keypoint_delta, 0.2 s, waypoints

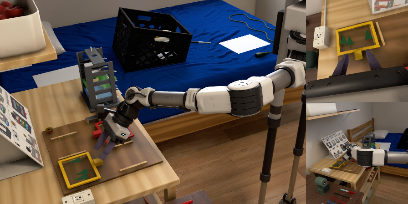R -223 811 1026, -60 74 -28, -42 1 91, 48. Base. Camera 878, -3 52 85, 100 5 0

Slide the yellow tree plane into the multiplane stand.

R498513499499498500499498500
